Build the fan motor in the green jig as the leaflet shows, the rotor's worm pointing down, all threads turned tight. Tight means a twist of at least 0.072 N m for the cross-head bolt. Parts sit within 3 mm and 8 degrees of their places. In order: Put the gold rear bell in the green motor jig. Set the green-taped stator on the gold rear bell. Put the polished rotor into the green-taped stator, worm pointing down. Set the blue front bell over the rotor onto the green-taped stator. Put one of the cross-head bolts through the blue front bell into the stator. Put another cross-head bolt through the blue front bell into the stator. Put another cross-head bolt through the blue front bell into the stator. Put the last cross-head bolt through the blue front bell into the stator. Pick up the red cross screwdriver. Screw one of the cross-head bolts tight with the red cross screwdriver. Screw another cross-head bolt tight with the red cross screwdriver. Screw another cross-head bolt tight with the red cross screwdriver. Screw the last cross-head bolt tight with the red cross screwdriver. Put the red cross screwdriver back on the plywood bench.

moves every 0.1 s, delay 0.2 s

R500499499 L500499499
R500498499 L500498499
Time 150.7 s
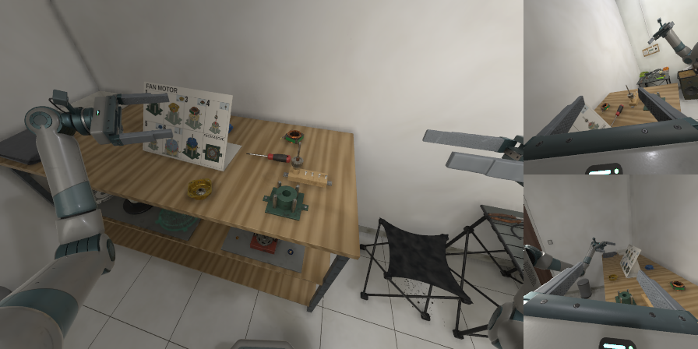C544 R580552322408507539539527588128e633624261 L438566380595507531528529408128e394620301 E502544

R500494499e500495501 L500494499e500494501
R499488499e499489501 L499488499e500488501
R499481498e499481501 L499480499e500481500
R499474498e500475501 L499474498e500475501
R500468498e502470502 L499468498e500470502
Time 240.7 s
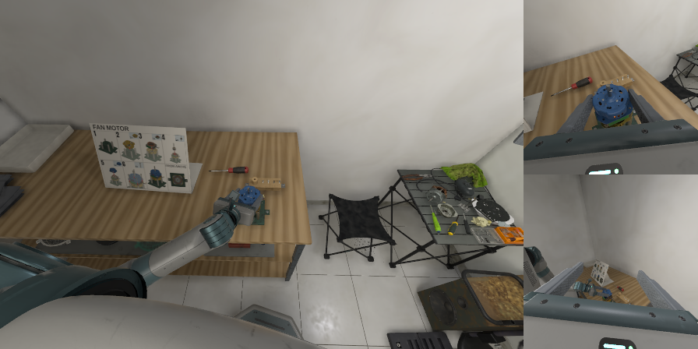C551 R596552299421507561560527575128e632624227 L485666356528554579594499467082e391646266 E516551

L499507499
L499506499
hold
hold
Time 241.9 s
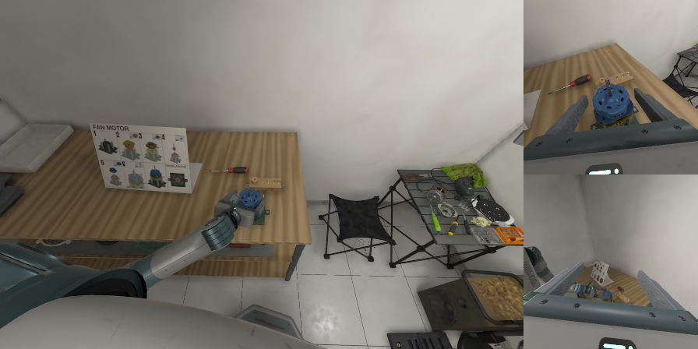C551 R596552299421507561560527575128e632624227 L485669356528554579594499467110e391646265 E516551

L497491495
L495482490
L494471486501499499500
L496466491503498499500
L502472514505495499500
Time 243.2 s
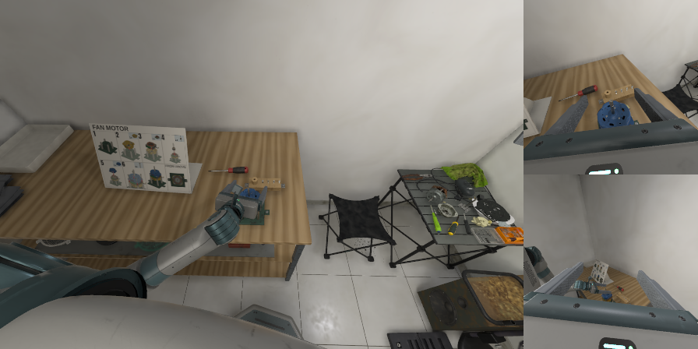C551 R596552298421507561560527575128e631624226 L485656358523549584596500473110e397648267 E516551

L493487479497504501500
L496492488
hold
hold
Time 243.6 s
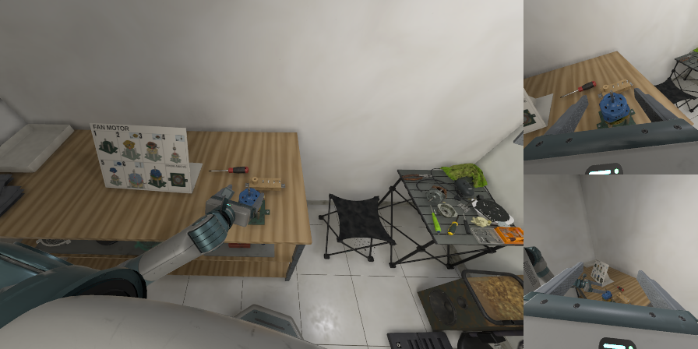C551 R596552299421507561560527575128e632624227 L483651349528553580595499468110e391645266 E516551

hold
hold
hold
Le497497505
Le490490518
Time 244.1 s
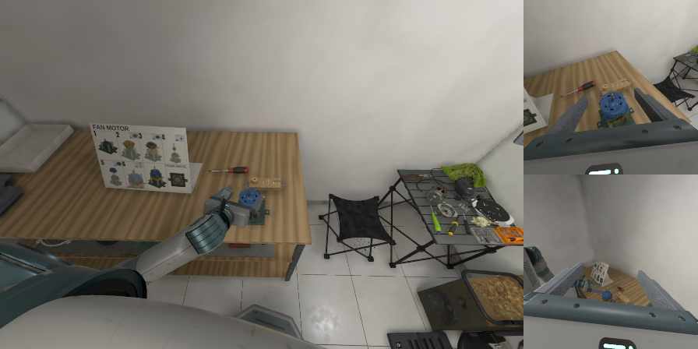C551 R596552299421507561560527575128e632624227 L483651348528554580595499467110e390645266 E516551

Le483483532
L499499499e479477542
Le479473547
Le481471548
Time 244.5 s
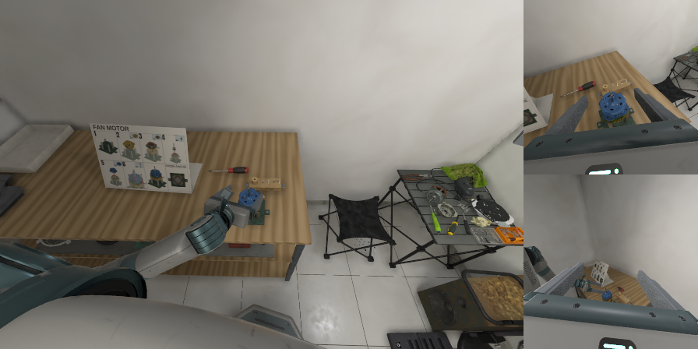C551 R596552299421507561560527575128e632624227 L483651348528553580595500467110e386641273 E516551

Le484470548
Le487470547
Le490470546
Le492469545
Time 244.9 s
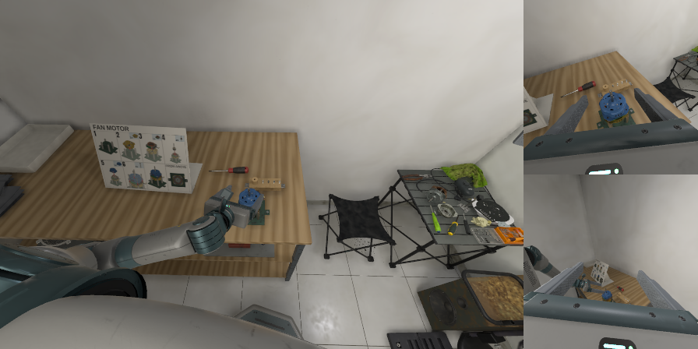C551 R596552299421507561560527575128e632624227 L483651348528553580595500467110e382635283 E516551

Le495469544
Le497469543
Le500470541
Le502469540
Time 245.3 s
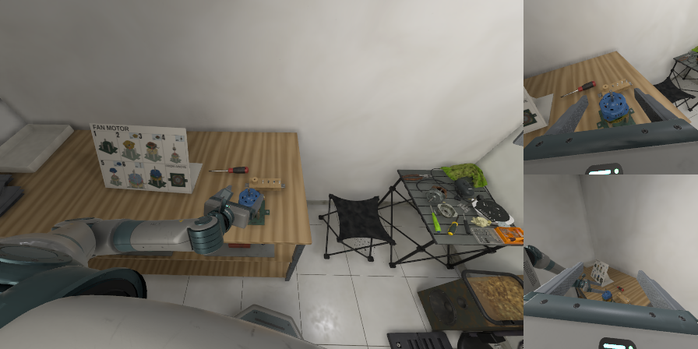C551 R596552299421507561560527575128e632624227 L483651348528553580595499467110e380624299 E516551

Le504469539
Le506469538
Le508469537
Le510470536
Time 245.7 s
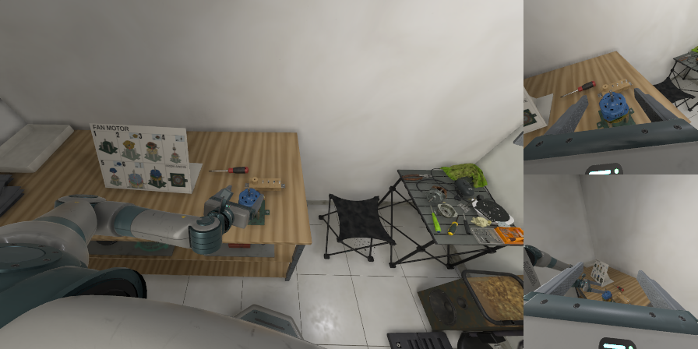C551 R596552299421507561560527575128e632624226 L483651348528553580594499467110e381615311 E516551

Le512469536
Le514469535
Le516468535
Le518468534
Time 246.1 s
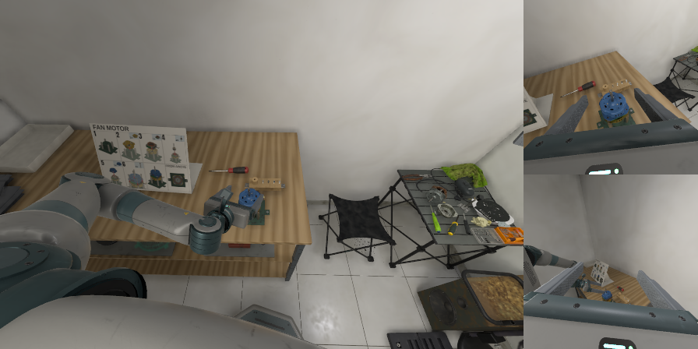C551 R596552299421507561560527575128e632624226 L483651348528553580594499467110e384606321 E516551

Le520467534
Le523467533
Le525466532
Le528465532
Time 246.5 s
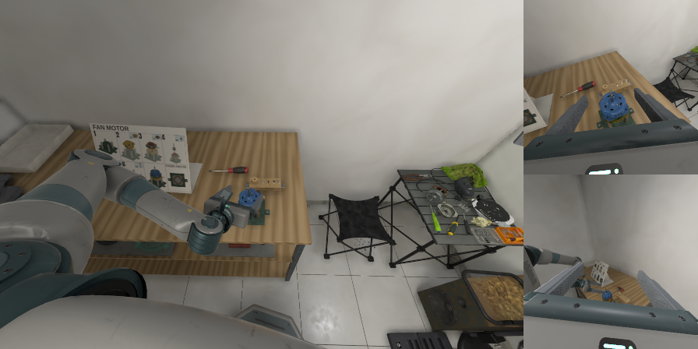C551 R596552299421507561560527575128e632624226 L483651348528553580594499467110e390597331 E516551

Le528468528
hold
hold
hold
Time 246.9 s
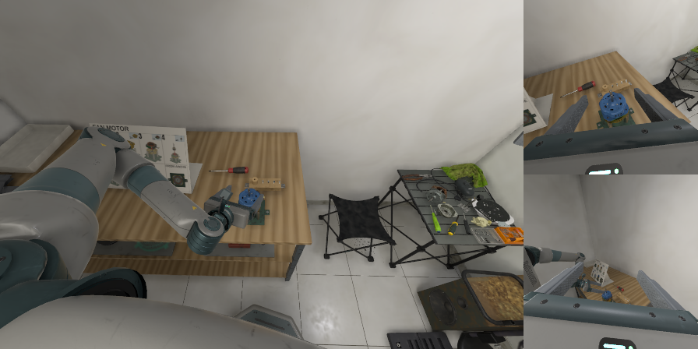C551 R596552299421507561560527575128e632624226 L483651348528553580594499467110e398588339 E516551

hold
hold
hold
L503498507499498500460
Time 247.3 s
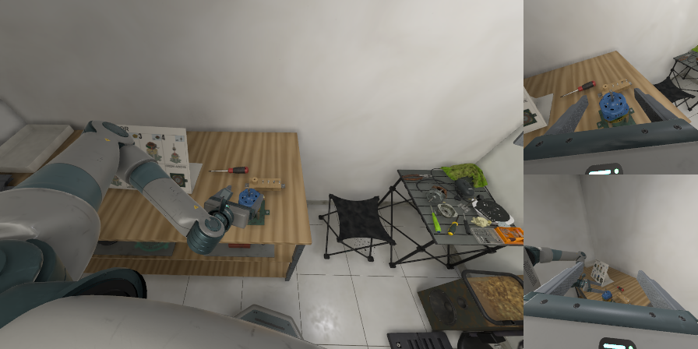C551 R596552298421507561560527575128e631624226 L482651348528554580595499467110e399587340 E516551

L506495515498495501460e506496505
L507487526495489501460e513489510
L506477533492483502460
L504466540488476502460
L503458543485470502464
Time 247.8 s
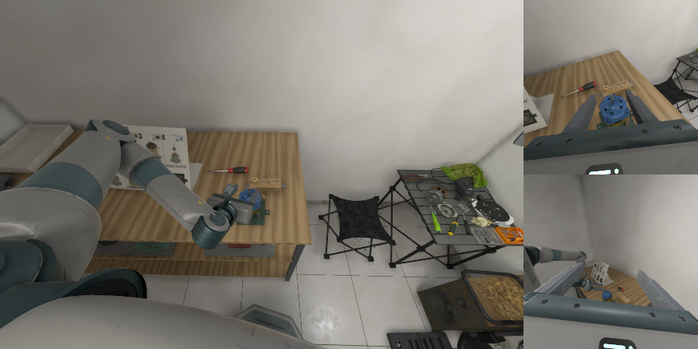C551 R596552299421507561560527575128e632624226 L484649353522556580596499473069e402584342 E516551

L502456543483466500500
L503459541481463499500e535462520
L505468538480462497500e540455519
L510479536480462495500e543451518
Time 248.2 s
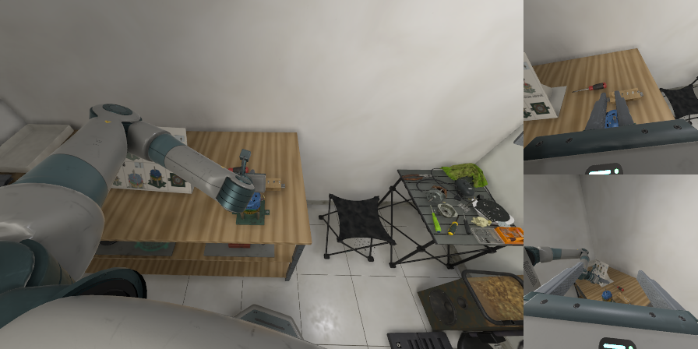C551 R596552298421507561560527575128e632624226 L485638366498568574600499503020e411575348 E516551

L516499534481462493500e544467514
L523519531482462491500
L531543528482463489500
L537561524483464487500
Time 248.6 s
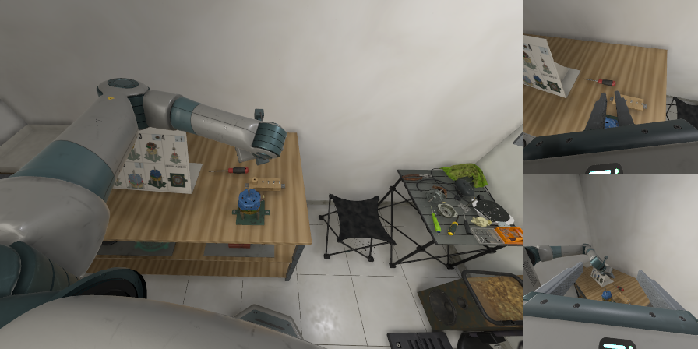C551 R596553298421507561560527575128e631624226 L488632377478580556593500537020e420564352 E516551

L541573519485465485500
L543577515487465484500
L542571510489464483500
L539560507490464482500
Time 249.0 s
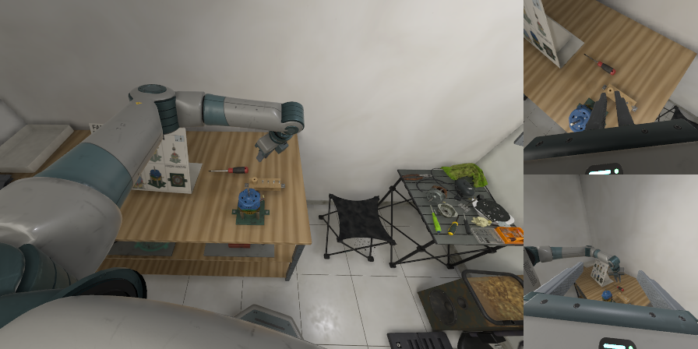C551 R596552298421507561560527575128e631624226 L500650386471592526568501573020e438576352 E516551

L534547504492465481500
L529536503494466482500
L524529502497469483500
L519527502498473485500
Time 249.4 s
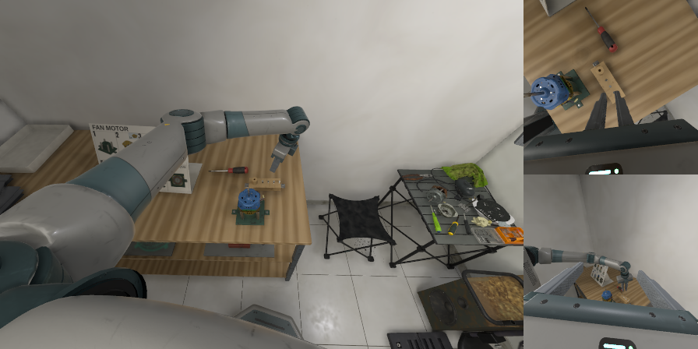C551 R596552298421507561560527575128e631624226 L511666388480598508540501591020e447585349 E516551

L514530501499479488500
L510534501500485491500
L505533500500491494500
L502527500
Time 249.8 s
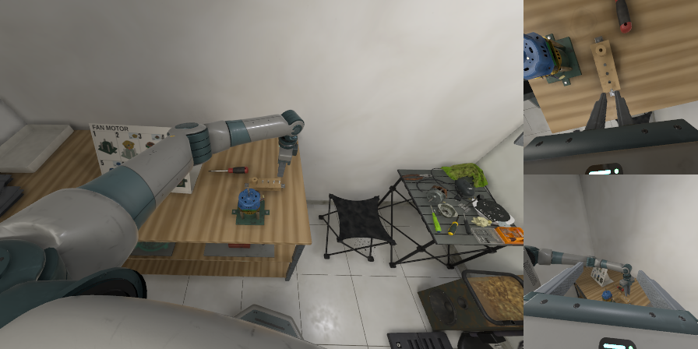C551 R595552298421507561560527575128e631624226 L518675389495600500511500599020e449592346 E516551

L500517499
hold
hold
hold
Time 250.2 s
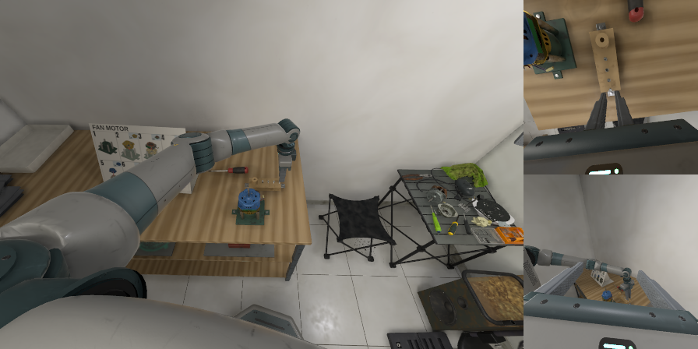C551 R596552298421507561560527575128e631624226 L520684389500600499503501600020e450598343 E516551

hold
L498505500
L498510500
L498514500
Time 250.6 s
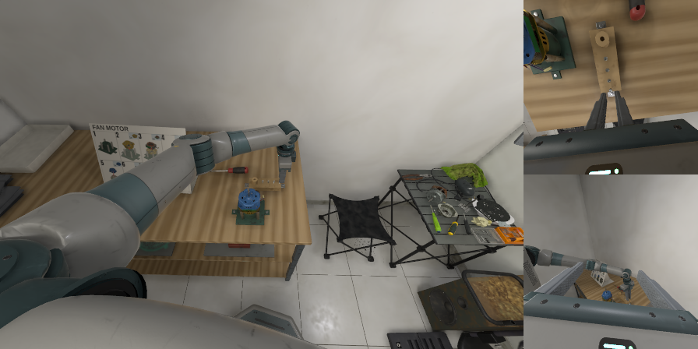C551 R595552298421507561560527575128e631624226 L520685389500600500503500600020e450598343 E516551

L498513500
L498509500
L498505499
hold
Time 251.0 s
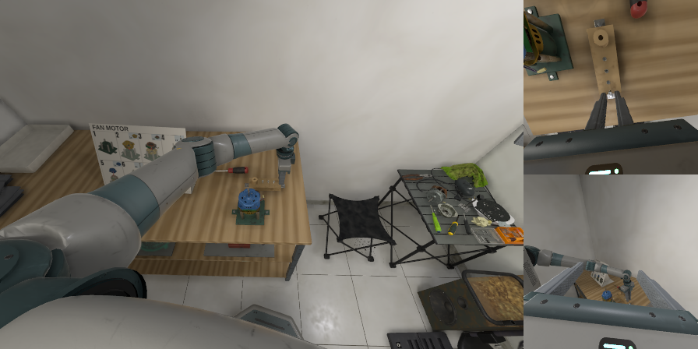C551 R596552298421507561560527575128e631624226 L519689389500600500503500600020e451600342 E516551

hold
hold
L499499499501500500481
hold
hold
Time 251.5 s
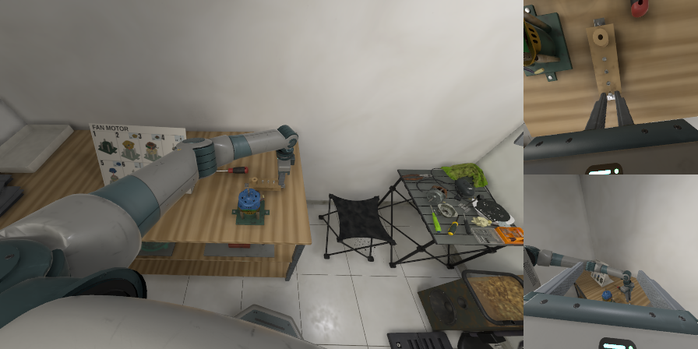C551 R595552298421507561560527575128e631624226 L519690389500600500503500600020e451600342 E516551

hold
L499498499
L499491499
L499483499
